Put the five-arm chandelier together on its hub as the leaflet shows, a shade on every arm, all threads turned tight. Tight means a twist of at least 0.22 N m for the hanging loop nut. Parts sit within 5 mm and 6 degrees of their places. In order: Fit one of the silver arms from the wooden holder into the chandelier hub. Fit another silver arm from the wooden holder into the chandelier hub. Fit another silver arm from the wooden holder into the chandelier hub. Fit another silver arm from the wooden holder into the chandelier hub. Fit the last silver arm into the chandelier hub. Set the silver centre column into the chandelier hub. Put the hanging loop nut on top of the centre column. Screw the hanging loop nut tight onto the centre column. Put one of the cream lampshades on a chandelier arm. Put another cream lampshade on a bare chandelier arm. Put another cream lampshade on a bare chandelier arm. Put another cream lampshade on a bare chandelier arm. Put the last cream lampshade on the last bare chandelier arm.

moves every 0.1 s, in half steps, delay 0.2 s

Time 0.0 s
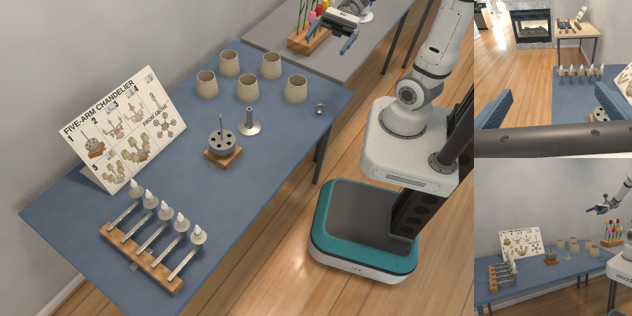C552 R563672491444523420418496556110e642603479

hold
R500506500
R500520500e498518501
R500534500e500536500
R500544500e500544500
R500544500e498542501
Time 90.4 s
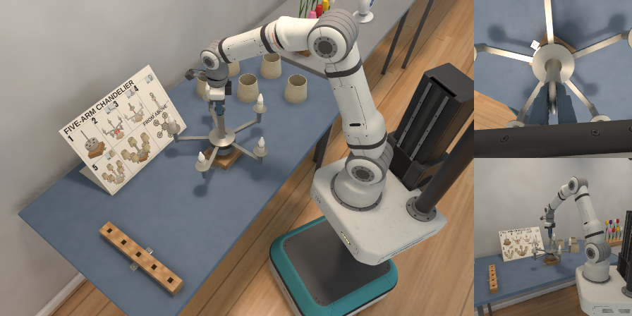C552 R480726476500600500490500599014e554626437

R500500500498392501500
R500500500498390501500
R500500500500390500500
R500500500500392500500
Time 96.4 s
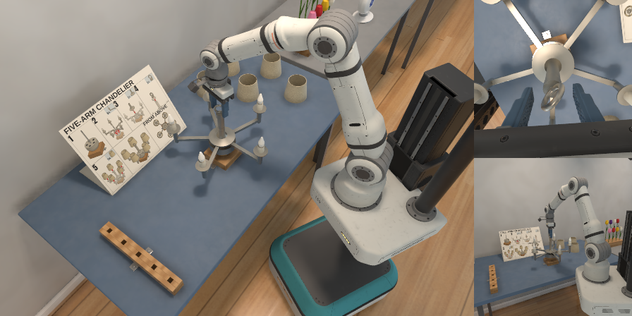C552 R480726475500600500427500568052e554626437

R500500500498402501500
R500500500498400501500
R501500502500400500460
R500500500500402500460
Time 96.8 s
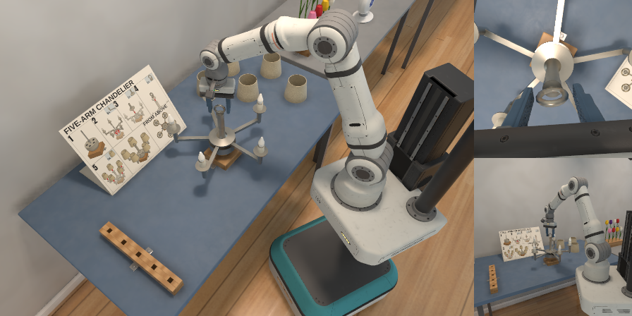C552 R480726475500600500400500501052e554626437

R500500500500408500460
R500500500500442500460
R502500499500480500465
hold
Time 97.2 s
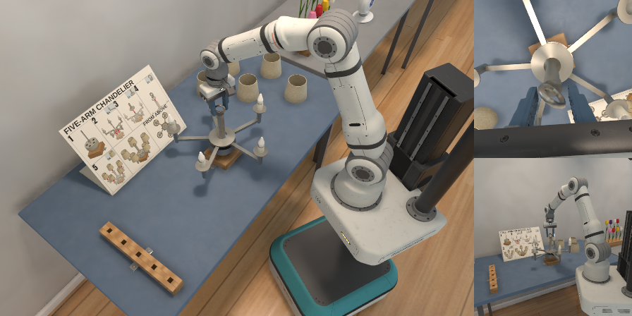C552 R480726476500600499425499434035e554626437

hold
hold
hold
R500498500500540500500
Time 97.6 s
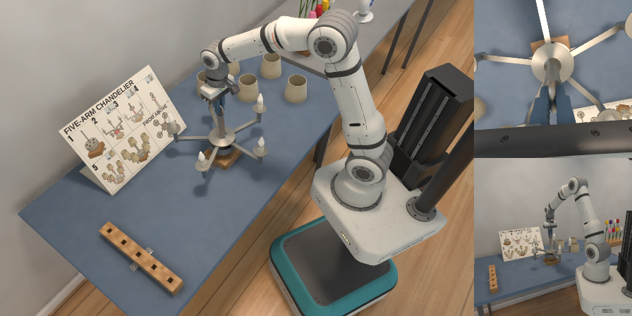C552 R480726476500600500432500427008e554626437

R500498500500580500500
R500498500500594500500
R500498500500594500500
R500498500500594500500
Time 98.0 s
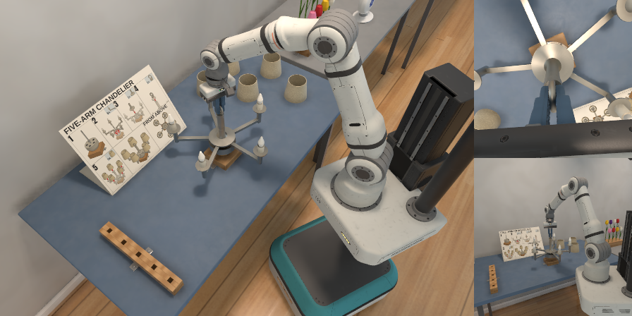C552 R480726476500600500413500450007e554626437

R500498500500594500500
R500498500500594500500
R500498500502596499500
R500498500502596499500
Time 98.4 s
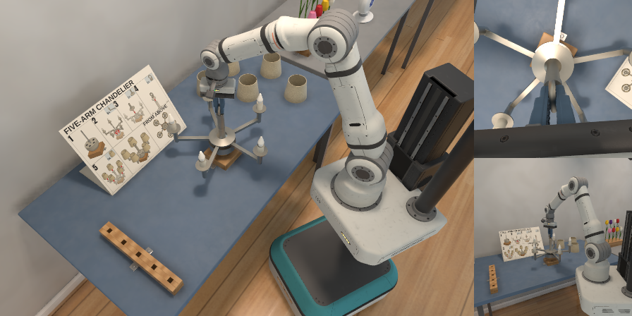C552 R480726476500600500402500519007e554626437

R500498500500594500500
R497498500500594500500
R497498500500592500500
R498498501500582500500
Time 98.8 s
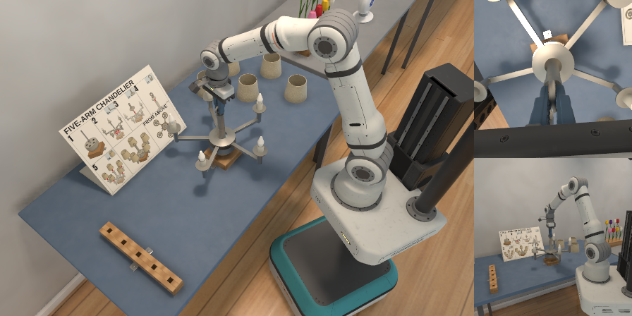C552 R480726476500600500438500578007e554626437

R498498501500570500500
R498498501500556500500
R498498501500542500500
R498498501500530500500
